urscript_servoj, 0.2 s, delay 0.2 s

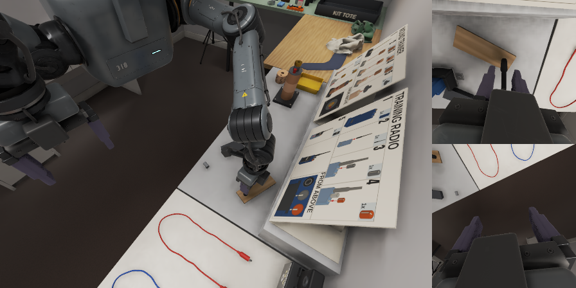R joints -17 140 37 112 -78 47 142, 410 -307 385, 0 0 -100, 0 -100 0, 94. L joints 98 -6 -121 52 -69 25 155, 596 4 83, 0 0 -100, 8 -100 0, 35. Torso joints 499. Base. Camera 717 -269 673, -43 43 -80, 71 71 0
servoj([-0.2962, 2.4455, 0.6531, 1.9548, -1.3570, 0.8230, 2.4761]) # right
rq_move(0) # right
servoj([1.7080, -0.1095, -2.1144, 0.9011, -1.1956, 0.4442, 2.7090]) # left
rq_move(159) # left
set_torso([0.499])
set_base([0.000, 0.000, 0.0000])

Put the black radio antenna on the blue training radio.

rq_move(253) # left
